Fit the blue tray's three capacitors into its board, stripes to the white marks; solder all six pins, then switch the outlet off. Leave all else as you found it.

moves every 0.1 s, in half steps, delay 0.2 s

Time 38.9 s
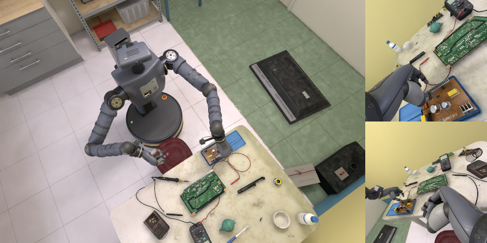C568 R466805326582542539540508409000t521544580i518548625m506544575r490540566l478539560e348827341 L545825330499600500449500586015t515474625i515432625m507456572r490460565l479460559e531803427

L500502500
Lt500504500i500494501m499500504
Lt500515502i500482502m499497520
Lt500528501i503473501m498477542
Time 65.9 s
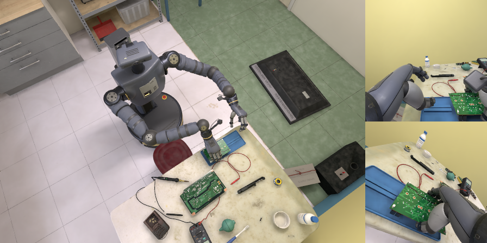C568 R538837338509599489546486413076t516507624i521599625m504597625r487600622l472594607e442805351 L569810367490567426432549554051t515486624i523420625m507420625r490460566l478461560e542835482

R498498501
hold
Rt499540493i499473502m501485499r501492501
R500496500t499514500i500491502m500495500r500497500
R500494500t500499500i500501500m500501500r500501500l500501500
R500492500t500498500i500501500m500502500r500501500l500502499
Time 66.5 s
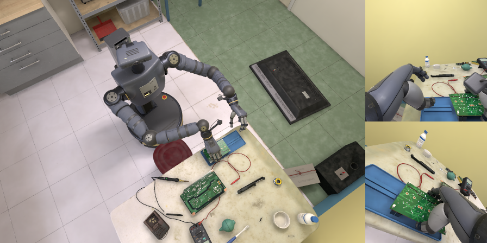C568 R538837338509599489546486413078t516506624i521600625m504598625r487601622l472594607e442805351 L569810367490567426432549554051t515486624i523420625m507420625r490460566l478461560e542835482

R500490500t500498499i500501500m500502500r500502501l500503499
R498490501t500497500i500502500m500503500r500502501l500505498
R498492501t499483499i500504499m500506500r500503500l500508496
R500494500t499480497i500503499m500506500l500508496
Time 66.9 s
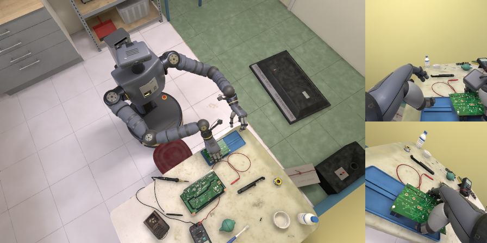C568 R538835338509599489546486413086t516502623i521604625m504602625r487605622l472597606e442804351 L569810367490567426432549554051t515486624i523420625m507420625r490460566l478461560e542835482

R500492500t499485497i500501500m500503500
R497472499t500497499
R491452496500502500500t500513503i500491502m500495500r500496500l500496502e496468493
R469450483502508499500t500521503i500488501m500487500r500488500l500491505
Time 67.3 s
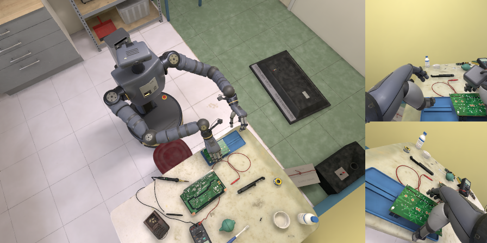C568 R538832338509599489546486413096t515484621i521606624m504607625r487606622l472604602e443803351 L569810367490567426432549554051t515486624i523420625m507420625r490460566l478461560e542835482

R447462468503514501500t500518502i500490500r500488500
R426474455504520500500t500513500i500493499m500488500r500488500l500493503
R412480447506524499500t500512500i500491499m500488500r500488500l501492503
R406482445507524500500t500513500i500489500m500488500r500488500l501491502
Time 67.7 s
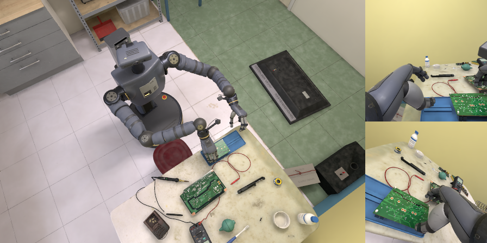C568 R527823331509599490537487408073t515505625i521592626m504593625r487593622l472595607e436799345 L569810367490567426432549554051t515486624i523420625m507420625r490460566l478461560e542835482

R406482445507524500500t500513500i500489500m500488500r500488500l500485501e435498459
R406482445505524501500t500510500i500488500m500488500r500488500l500488500e432496463
R406480445505526501500t500507500i500488500m500488500r500489500l500489500e435494468
R406482445507526500500t500510498i500493499m500497499r500495500l500496500e437494471
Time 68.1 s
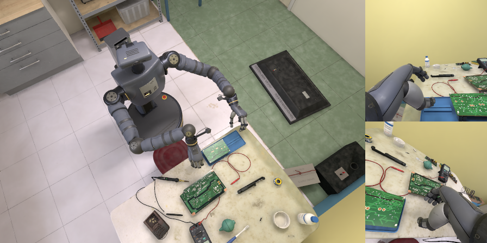C568 R507820319508599493520491402043t515520624i521578626m504578625r487577622l473579609e422799335 L569810367490567426432549554051t515486624i523420625m507420625r490460566l478461560e542835482

R406482445507524500500t499500500i500497500m500498500r500497500l500497500 Le501500502
R406482445507524500500t500508498i500494499m500496499l500498500
R406480445504524500500t502524492i500485496m500491498e425468478 Le499496503
R407484447504524500500t500502500i500498500m500499500e421448483
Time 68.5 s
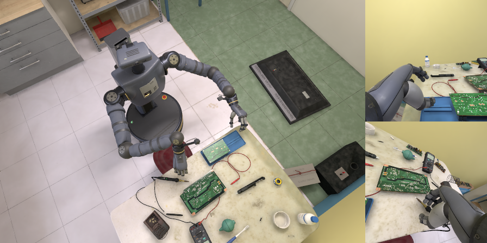C568 R486815308507600497501497400030t515526624i521570625m504571625r487571622l473573609e407798330 L569810367490567426432549554051t515486624i523420625m507420625r490460566l478461560e542835482

R413482449505524501500t500490502i500506501m500502501e430454490
R445488469504514500500e456478495
R482496489i500504501
Rt500497501
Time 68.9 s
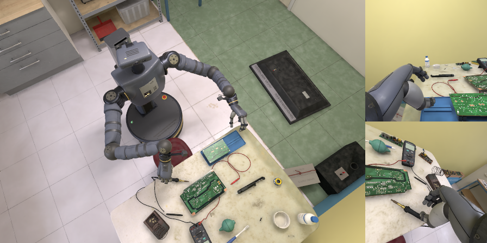C568 R469812298507600499486500401028t515527624i521569625m504570625r487571622l473573609e392790327 L569810367490567426432549554051t515486624i523420625m507420625r490460566l478461560e542835482

hold
hold
hold
hold
R500500500
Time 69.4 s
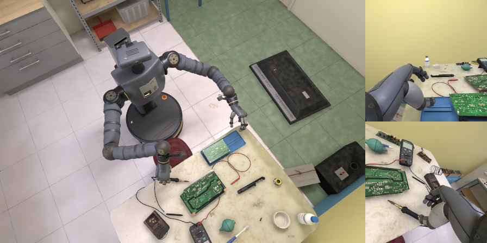C568 R469812298507600499486500401031t515524625i521570626m504570625r487571622l473573609e392790327 L569810367490567426432549554051t515486624i523420625m507420625r490460566l478461560e542835482

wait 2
R500500500 B500500502
B500500506
B500500513
B500500521
L501500502 B500500528
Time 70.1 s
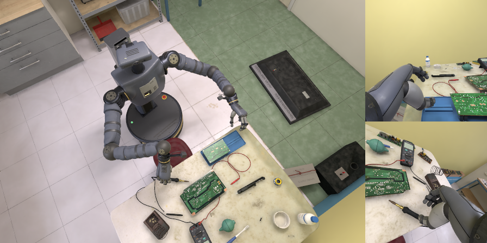C568 R472812299507600499487500401031t515524625i521570626m504570625r487571622l473573609e395790327 L570810370492567426431549553051t515486624i523420625m507420625r490460566l478461560e542835484

R503500501 L502500503 B500500534
B500500539
R501500502 B500500545
B500500551
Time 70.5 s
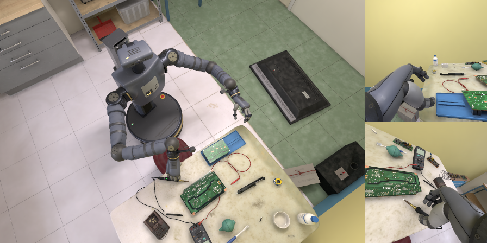C568 R488813305507600500497500400031t515524625i521570626m504570625r487571622l473573609e408790325 L578810386499567426426549546051t515486624i523420625m507420625r490460566l478461560e539835497

R501498502 L499500503 B500500557
B500500562
R501498502 B500500566
R501500502 B500500570
